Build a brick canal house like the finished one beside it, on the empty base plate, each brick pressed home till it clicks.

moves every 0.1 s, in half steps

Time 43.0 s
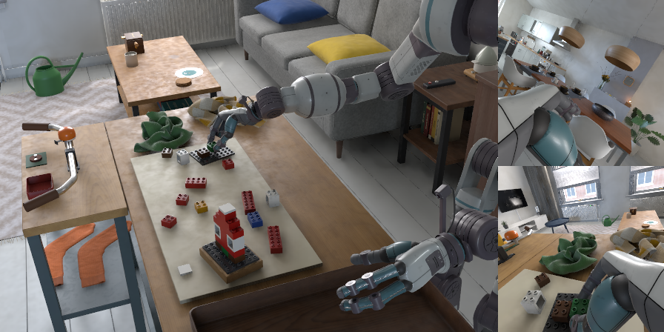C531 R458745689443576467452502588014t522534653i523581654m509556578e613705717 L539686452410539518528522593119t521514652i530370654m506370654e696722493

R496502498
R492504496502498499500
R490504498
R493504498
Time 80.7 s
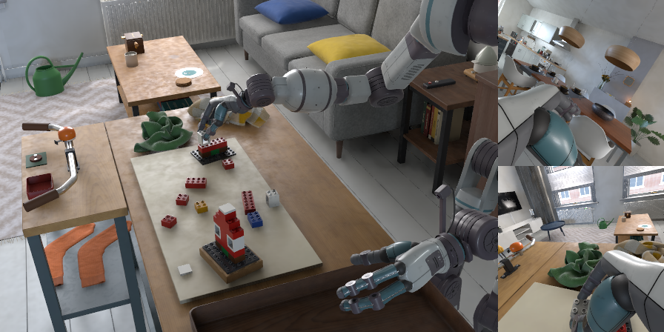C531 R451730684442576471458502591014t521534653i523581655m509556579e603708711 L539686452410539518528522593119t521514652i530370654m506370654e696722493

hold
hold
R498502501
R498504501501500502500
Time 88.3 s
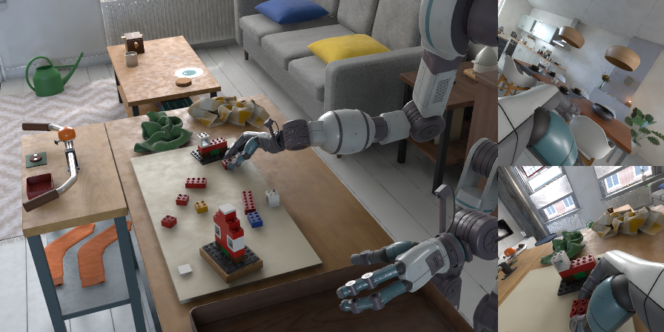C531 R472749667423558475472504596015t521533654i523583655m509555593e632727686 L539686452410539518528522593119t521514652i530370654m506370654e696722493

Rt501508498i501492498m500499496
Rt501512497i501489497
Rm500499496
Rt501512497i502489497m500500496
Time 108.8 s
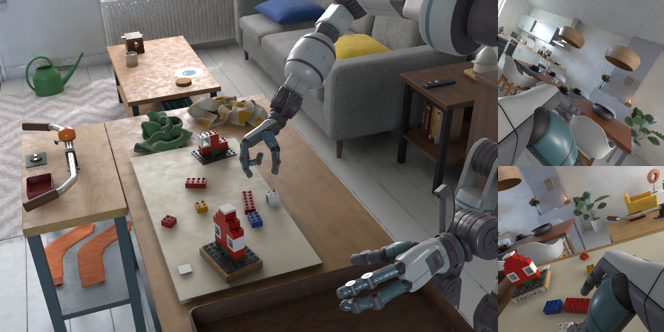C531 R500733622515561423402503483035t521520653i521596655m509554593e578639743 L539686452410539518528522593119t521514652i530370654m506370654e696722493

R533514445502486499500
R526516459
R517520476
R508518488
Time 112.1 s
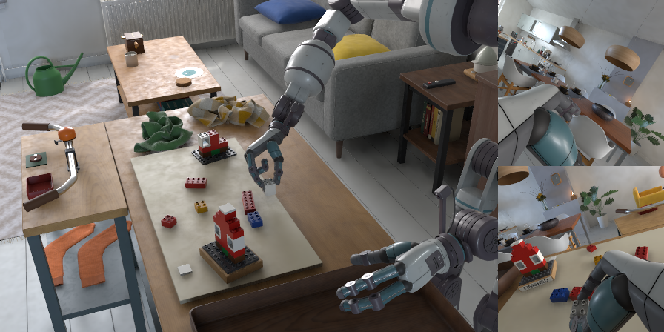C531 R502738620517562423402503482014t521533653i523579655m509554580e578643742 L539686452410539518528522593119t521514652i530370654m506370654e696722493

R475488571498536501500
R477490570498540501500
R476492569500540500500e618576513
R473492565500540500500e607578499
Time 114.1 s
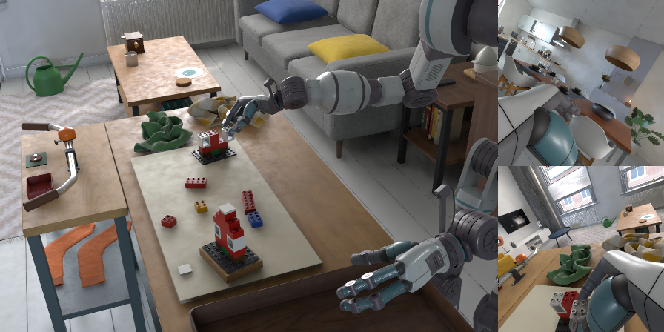C531 R471728687430561464457504590014t521533653i523579655m509555579e632710712 L539686452410539518528522593119t521514652i530370654m506370654e696722493

R471504541
R480514524502502499500
R488512507
hold
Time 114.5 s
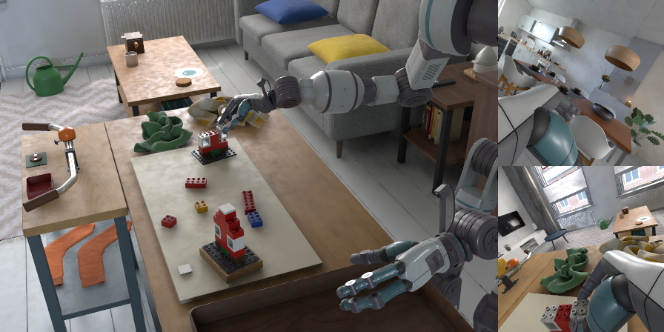C531 R467730693429562466459504591014t521533653i523579655m509555579e628710713 L539686452410539518528522593119t521514652i530370654m506370654e696722493

hold
Rt502512498m500501500
hold
R499500498
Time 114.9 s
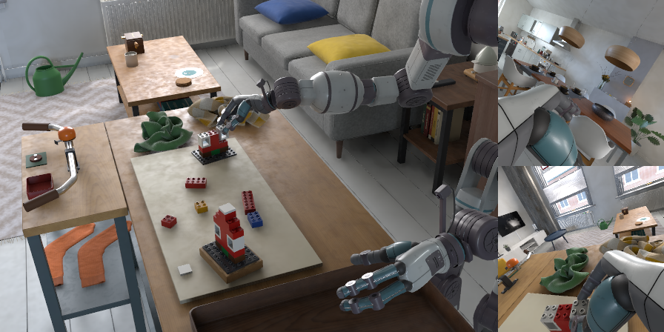C531 R467730693429562466459504591014t522533653i523579655m509556579e628710713 L539686452410539518528522593119t521514652i530370654m506370654e696722493

R495502497
R493502495
R493502495
R496502498
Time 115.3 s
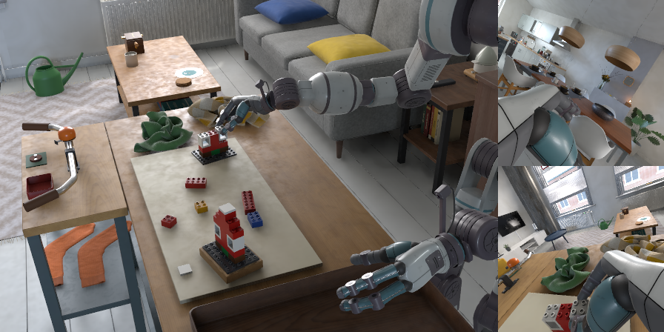C531 R466731693429562466459504591014t522533653i523579655m509556579e627710712 L539686452410539518528522593119t521514652i530370654m506370654e696722493

R497504500
R500506500
R500506500
R500508500
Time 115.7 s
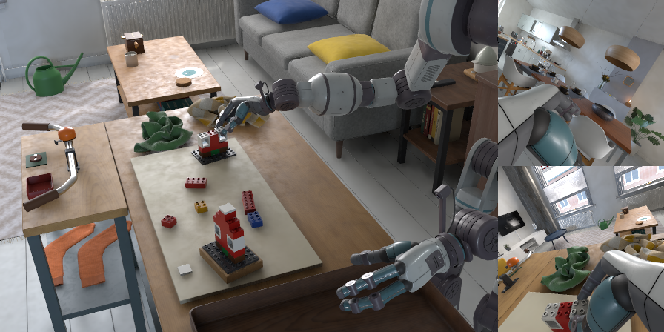C531 R465732693429562466459504591014t522533653i523579655m509556579e627711712 L539686452410539518528522593119t521514652i530370654m506370654e696722493

R500508500
R500508500
R500508500
hold
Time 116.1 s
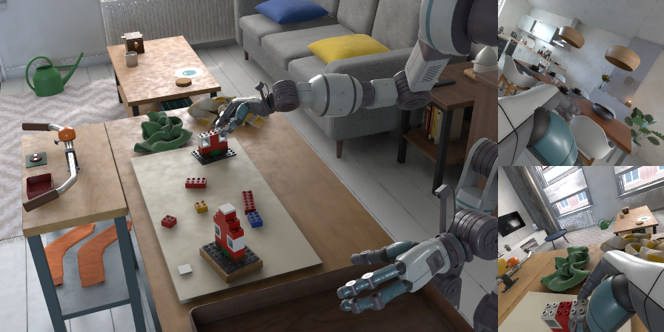C531 R465732692429562466459503591014t523533653i523579655m509556579e627711711 L539686452410539518528522593119t521514652i530370654m506370654e696722493

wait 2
R500504500500500500500t500506499i500494499
Rt499500500i500499500
Rt500499500i500501500
R499500498
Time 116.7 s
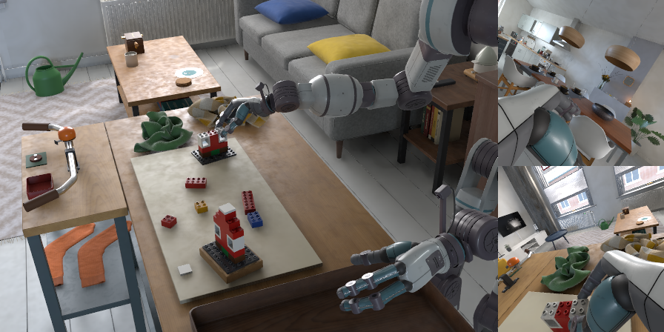C531 R465733692429562466459503591017t523531654i523581655m509556579e627711711 L539686452410539518528522593119t521514652i530370654m506370654e696722493

R499486498t500499500i500501500e496492511
R498472501t500499500
R496464508t500495500i499505500m500500501
R493466516t500494500i499508500m500499506
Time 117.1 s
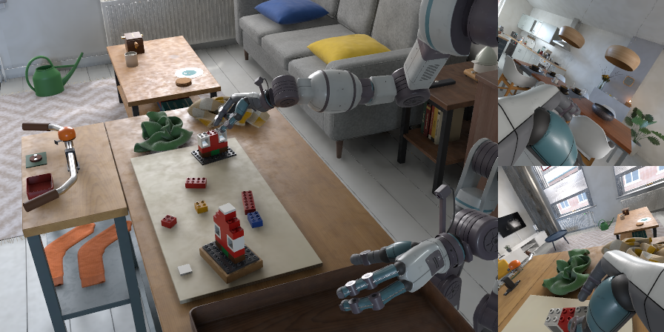C531 R465727693429562466459503591021t523529654i523584655m509556579e626710713 L539686452410539518528522593119t521514652i530370654m506370654e696722493

R487476526t499496500m500498509
R485490533t499499500m500498509e489482519
R489504527m500500507e494488512
R494514518m500501505e498496504
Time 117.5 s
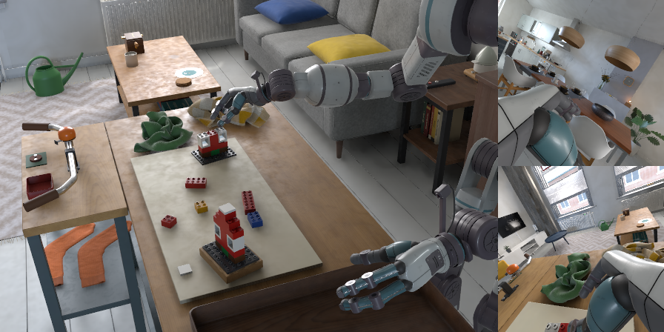C531 R462726699429562466459503591025t522526654i522590655m509554590e624706717 L539686452410539518528522593119t521514652i530370654m506370654e696722493

R496520508m500500503e502504496
R498520501m500500502e502506493
R503526500e505508491
R508534504e512510490
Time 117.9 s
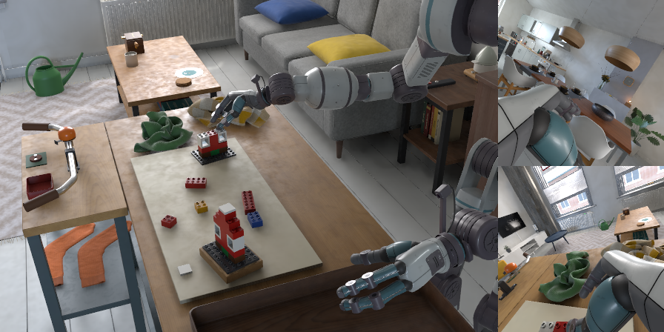C531 R463729699429561466459503591025t526526654i522590655m509554592e625707716 L539686452410539518528522593119t521514652i530370654m506370654e696722493

R509542505e514512489
R508542507t493500499e513512487
R508536509t488500500e512506493
R506526511t487499500
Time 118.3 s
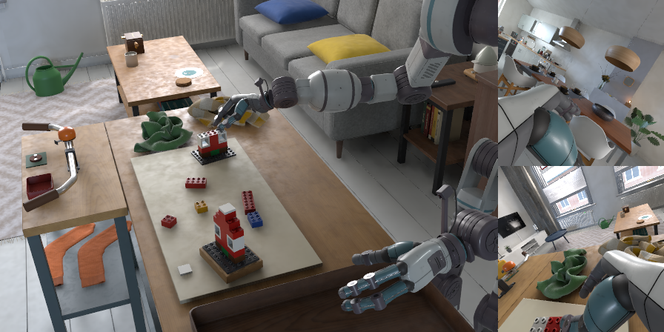C531 R464733700428560464459505591024t537527653i522590655m509554592e627708715 L540686452410539518528522593119t521514652i530370654m506370654e696722493

R497504505t479499500
R487482497t478499500
R481466489t476500499e475494507
R481464489t479501498e475490510
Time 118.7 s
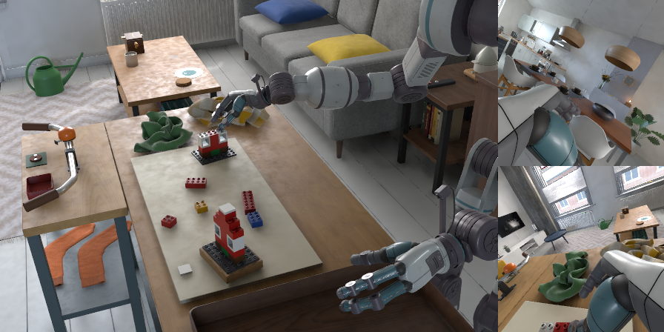C531 R462728700429561465459504591025t517526653i522590655m509554592e625707716 L539686452410539518528522593119t521514652i530370654m506370654e696722493

R488474492t487501498e482492507
Rt500501500
Rt510500501
Rt512500501
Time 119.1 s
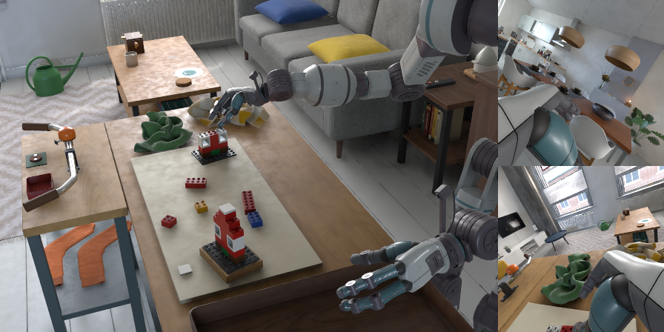C531 R461726699429562466459503591025t516527653i522590655m509554592e623706717 L539686452410539518528522593119t521514652i530370654m506370654e696722493

Rt508500501
R500492497t503497500i499502499
R502480490t501494500i499506499
R509476472500498500500t501493500
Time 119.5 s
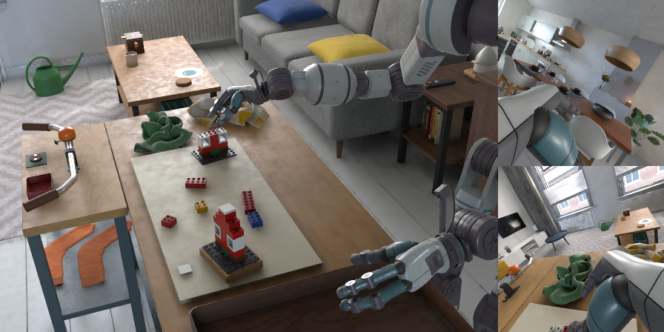C531 R461723698429562466459503591030t521523653i522593654m509554592e623706717 L539686452410539518528522593119t521514652i530370654m506370654e696722493

R517486445500492500500e506500501
R522502426502482499500e509490511
R525510416506470498500e510474528
R526514417506462498500e506458542
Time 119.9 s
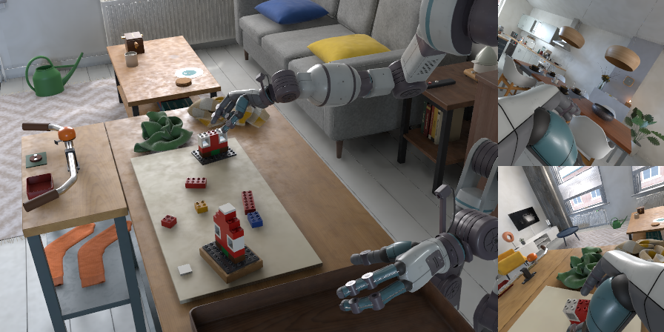C531 R466723682435563458446501584035t521520653i521596654m509554592e624704719 L539686452410539518528522593119t521514652i530370654m506370654e696722493

R526520420505458496500
R524518419505458496500
R525516416505458496500e479440550
R525518416506458495500e470434552
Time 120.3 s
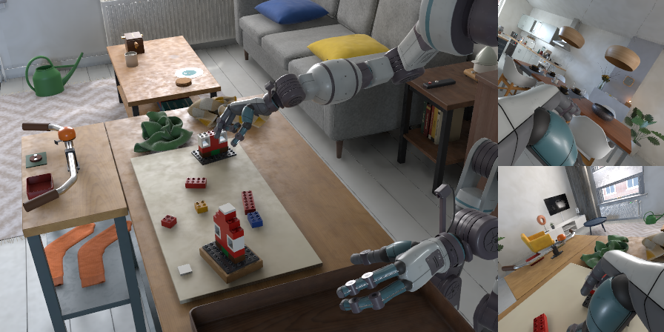C531 R471727665451567444425500566035t521520653i521596654m509554592e623695728 L539686452410539518528522593119t521514652i530370654m506370654e696722493

R523518417506458495500e459432548
R523518417506458498500e449432541
R525518416506458498500
R525520416505458496500
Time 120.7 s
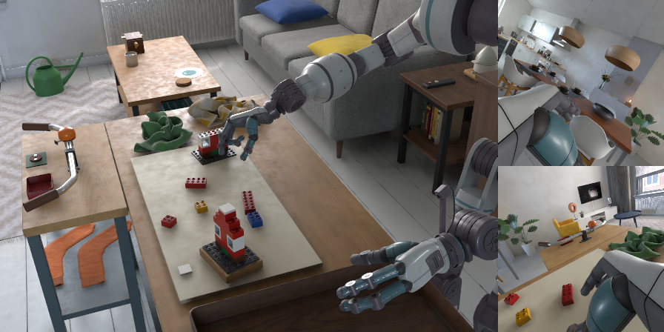C531 R477731647469570436409499542035t521520653i521596654m509554592e614682736 L539686452410539518528522593119t521514652i530370654m506370654e696722493

R522516413505458496500
R522518413506458495500
R522518413506458495500e392414513
R519516412505458496500e384412503
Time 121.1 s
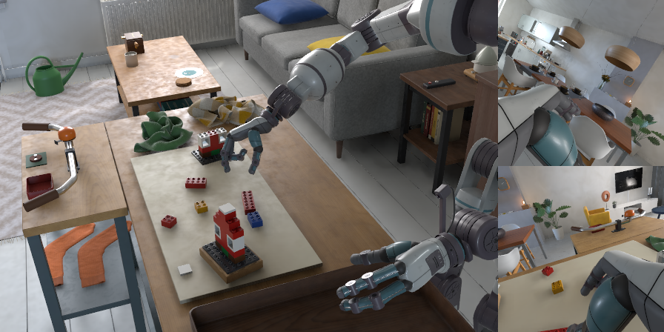C531 R483735629490574433401500515035t521520653i521596654m509554592e596669740 L539686452410539518528522593119t521514652i530370654m506370654e696722493

R521518414505460496500e384420491
R520518420505470496500e407452480
R520520430503484497500e446496477
R517522448500494500500
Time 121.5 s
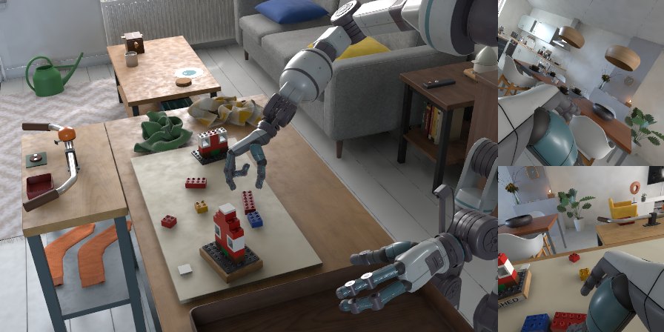C531 R487739614503575434400502498035t521520653i521596654m509554592e579660737 L539686452410539518528522593119t521514652i530370654m506370654e696722493

R512524470500498500500
R504516486
R500510497
hold
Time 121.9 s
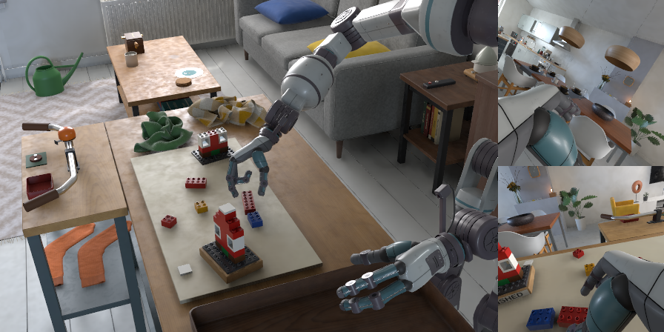C531 R488742611503575434400502498035t521520653i521596654m509554592e578665735 L539686452410539518528522593119t521514652i530370654m506370654e696722493

hold
hold
R499512498t500503500i500499500
R499526498t500507500i501496500
R500532497t500506500
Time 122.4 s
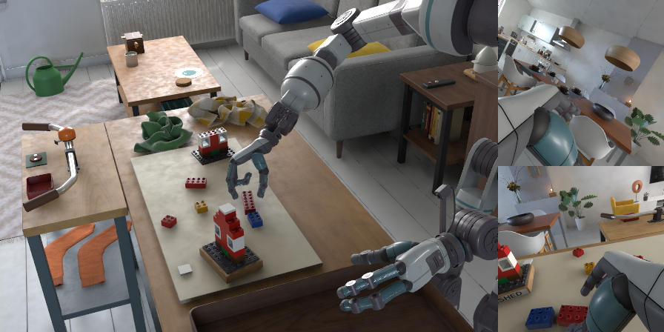C531 R488744611503575434400502497033t522521653i521595654m509554592e579666734 L539686452410539518528522593119t521514652i530370654m506370654e696722493

R502528499t500505500i501496500
R500518500t500504500i500496500
R501512502
R500504500t500503500i500497500
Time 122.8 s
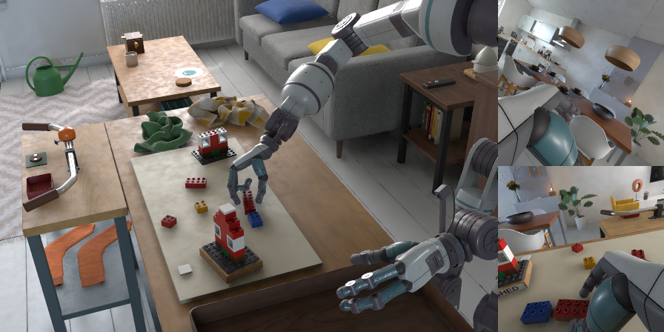C531 R488749611503575434400502498024t522528653i522590654m509554592e579669733 L539686452410539518528522593119t521514652i530370654m506370654e696722493

Rt500503500i500497500
Rt499504500i500497500
Ri500497501
Rt500504500i501497501
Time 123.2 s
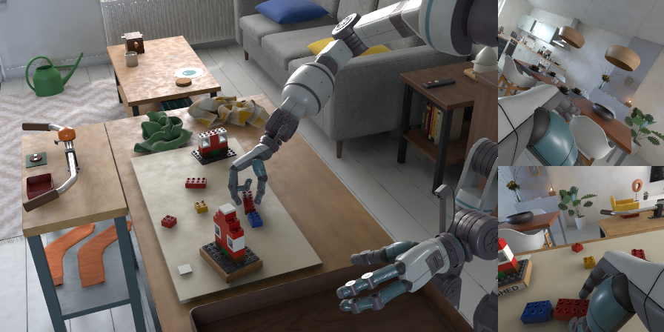C531 R488749611503575434400502498018t521532653i522587655m509554592e579670733 L539686452410539518528522593119t521514652i530370654m506370654e696722493

Rt500504500i500496500
Rt500504500i500494500
Rt500504500i500494500
Rt500502499i500496499
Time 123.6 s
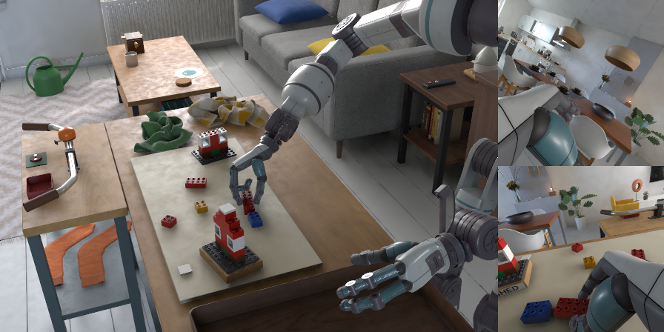C531 R488749611503575434400502498014t521534654i523583656m509554592e579670733 L539686452410539518528522593119t521514652i530370654m506370654e696722493

Rt501507498i501493498m500500497
Rt501511497i502489497m500499496
Rt501512497
Rt501512497i502488497m500500496
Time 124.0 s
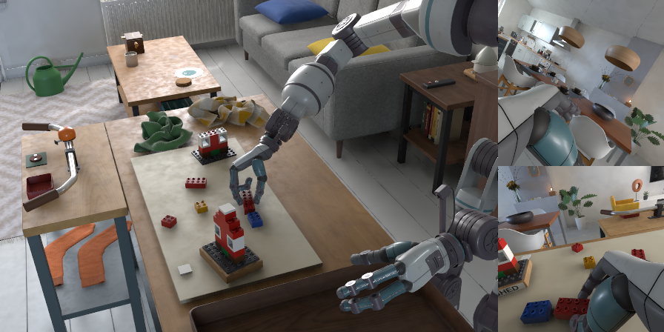C531 R488749611503575434400502498012t521535653i523582655m509553589e579670733 L539686452410539518528522593119t521514652i530370654m506370654e696722493

R498492501m500500496
R497478505m500500496
R492466522500504500500m500500496
R484462547500510500500
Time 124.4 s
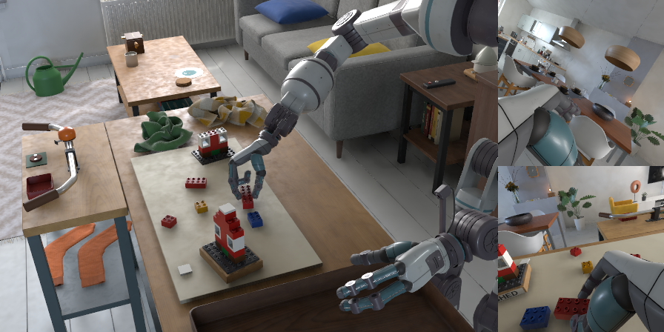C531 R487744614502575434400502499012t521535653i523582655m509554584e580667734 L539686452410539518528522593119t521514652i530370654m506370654e696722493

R479464566500520500500m500500496
R475470574500530500500e566522518
R476478579500538500500e582548509
R475480577500540500500m500501498
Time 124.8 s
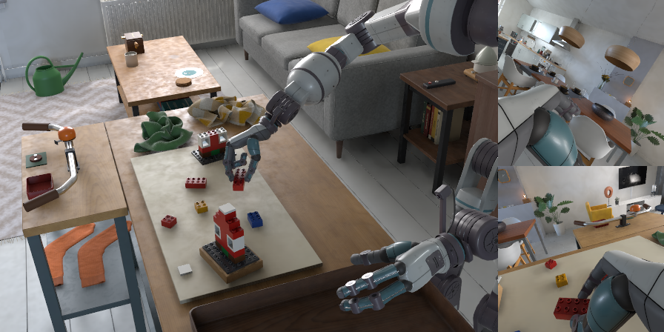C531 R481738629488575435402502520012t521535653i523582655m509554580e591669738 L539686452410539518528522593119t521514652i530370654m506370654e696722493

R475480577500542500500
R474480575500542500500
R475480574501542502500m500501499e559562478
R474480573501542502500e547556475
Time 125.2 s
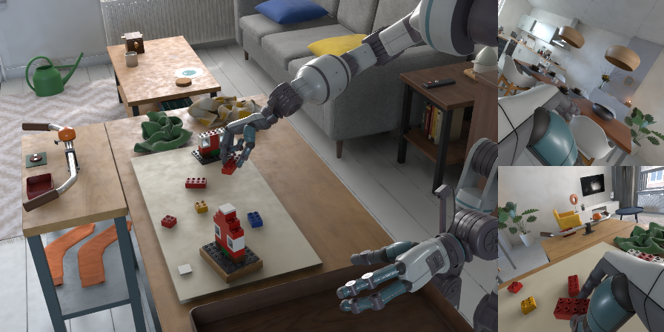C531 R476734645471575441412502547013t521535653i523582655m509555579e605681735 L539686452410539518528522593119t521514652i530370654m506370654e696722493

R472480574501542502500e537552473
R471480572500542500500e526548471
R473480571500542500500
R473480571502542499500
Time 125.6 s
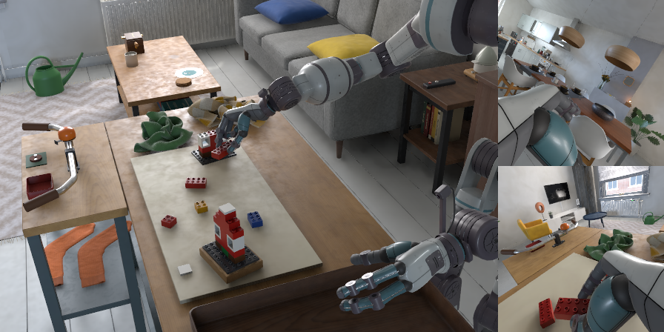C531 R470730658457575450426503567013t521535653i523582655m509555578e611690730 L539686452410539518528522593119t521514652i530370654m506370654e696722493

R471480569503542500500e498540468
R470480571501542502500e492534471
R471482569500540500500e485530471
R470478568500538500500e477526472
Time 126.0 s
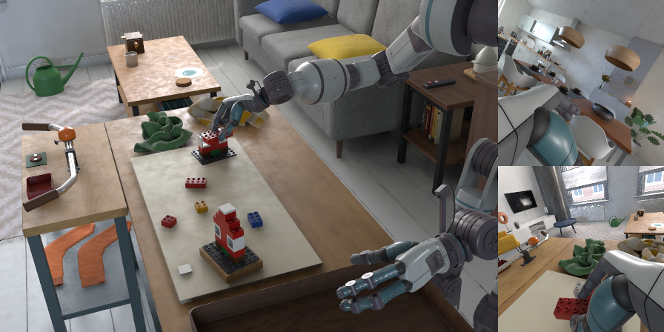C531 R464725675444575465450503587013t521535653i523582655m509555578e610697725 L539686452410539518528522593119t521514652i530370654m506370654e696722493

R472484564502530499500e476514480
R474490560503518500500e483500495
R478498549501508502500e493494503
R488512533
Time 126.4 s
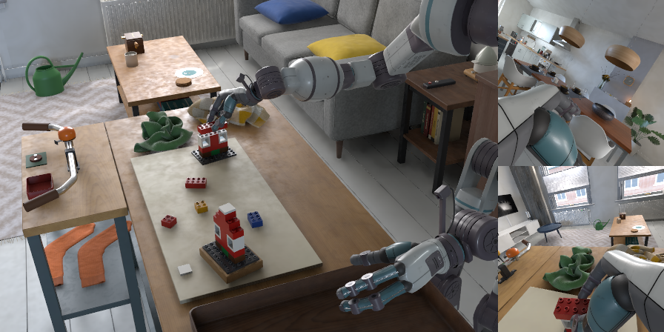C531 R459724687440575472460502592013t521535653i523582655m509555578e607698723 L539687452410539518528522593119t521514652i530370654m506370654e696722493

R494512515
hold
hold
hold
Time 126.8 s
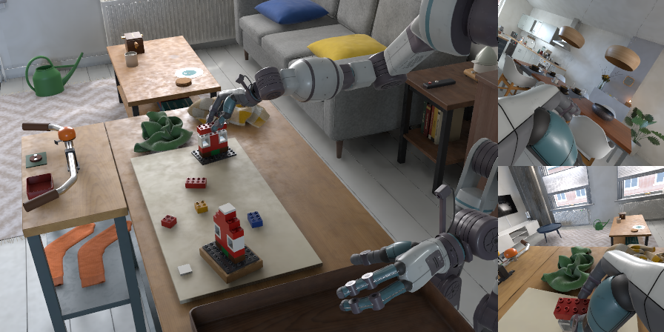C531 R458725688440575472460502592013t521535653i523582655m509555578e608698723 L539686452410539518528522593119t521514652i530370654m506370654e696722493

hold
R499504498502502499500
R499506498500502497500
R499506498
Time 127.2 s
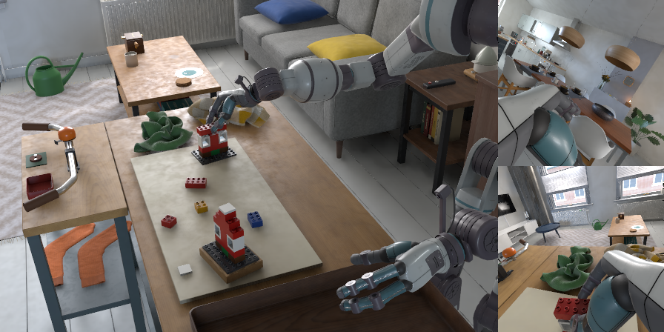C531 R458726688441576473461502592013t521535653i523582655m509555578e607698723 L539686452410539518528522593119t521514652i530370654m506370654e696722493

R500506500
R500506500
R500506500
R500508500
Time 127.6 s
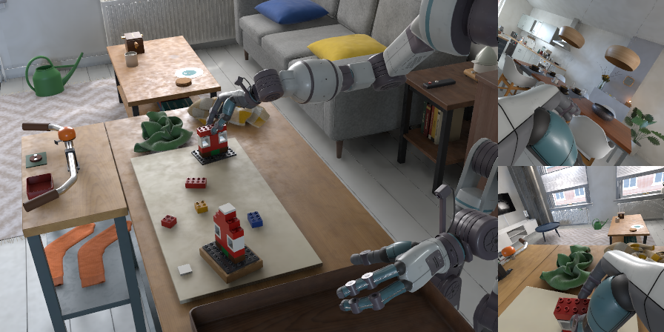C531 R458727688441576473461502592013t521535653i523582655m509555578e607698722 L539686452410539518528522593119t521514652i530370654m506370654e696722493

R500508500
R500508500
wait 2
Rt501506499i501494499
R500504500t499500500i500500501
Rt500499500i500501500
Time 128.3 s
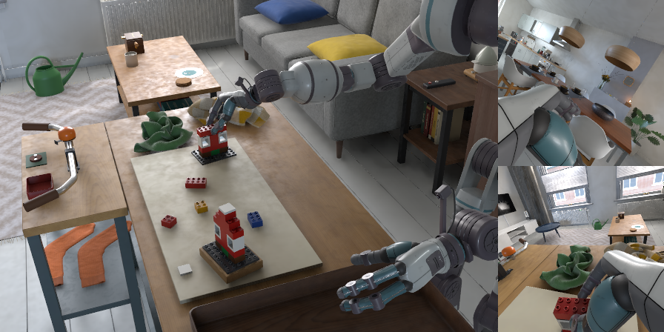C531 R458727688440576473461502592015t522534653i524583656m509555578e607699722 L539686452410539518528522593119t521514652i530370654m506370654e696722493

R499500498
R497486500t500499500i500500499
R498470501t500499500i500501500e492488509
R496462508t500495500i499505500m500500501e491482515
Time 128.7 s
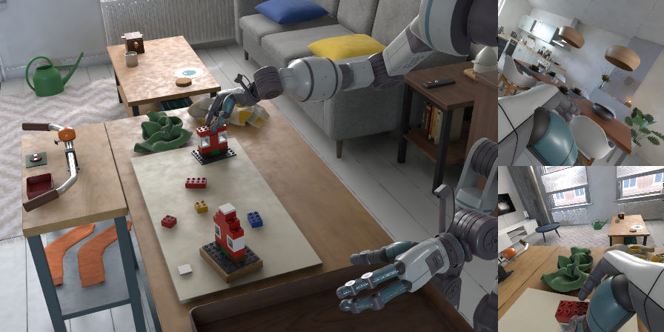C531 R458724688441576473461502592016t522533653i524584655m509555578e607698723 L539686452410539518528522593119t521514652i530370654m506370654e696722493

R494466518t500494500i499506500m500499507e493482513
R488476530m500498509e497484513
R485490535i499502500m500498509e498488510
R488506530m500500507e499494506
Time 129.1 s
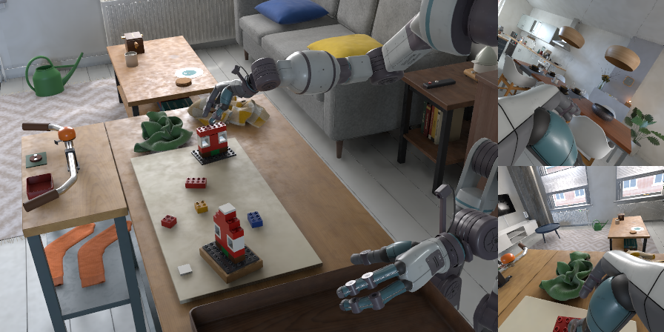C531 R456720694441576473461503592023t522528653i522590655m509553588e606695725 L539686452410539518528522593119t521514652i530370654m506370654e696722493

R492514519501500502500m500501505e503500500
R496516508
R500522503m499501502
R504526502
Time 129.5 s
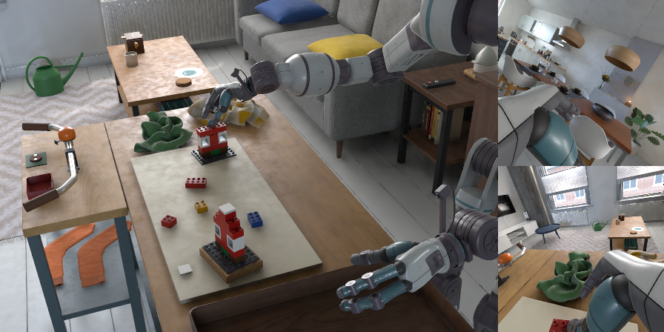C531 R455723695440575473461502592024t523528653i522590655m509554592e606695725 L539686452410539518528522593119t521514652i530370654m506370654e696722493

R508530504t499499500m500500501
R508536504
R507542505t493498501e513508497
R505548506t488498501
